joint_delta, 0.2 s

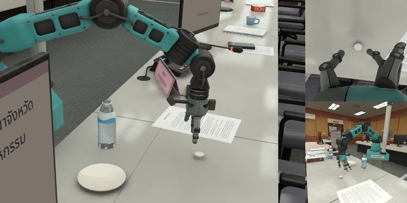R joints -59 65 60 1 56 -92, 347 542 88, 0 -1 -100, -87 49 -1, 51, tips 0 -35 122, 19 85 110, 0 31 123, -19 85 110. Camera 1225 -114 650, -80 46 -39, 48 88 5

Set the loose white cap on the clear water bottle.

R500551446499500436502t500497499i500502498m500500500r500502498
